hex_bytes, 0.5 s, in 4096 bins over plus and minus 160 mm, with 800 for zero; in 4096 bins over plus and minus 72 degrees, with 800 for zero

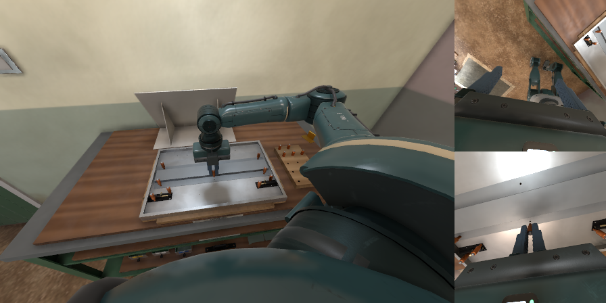R -49 412 355, 0 100 0, 99 0 14, 10. L -384 115 -4, 0 100 0, 78 0 63, 110. Base. Head -39 42. Camera 487, 0 67 74, 100 0 0

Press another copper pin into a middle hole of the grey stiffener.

7F88119027F47F27FFFFF800800800800800800000800800800800800
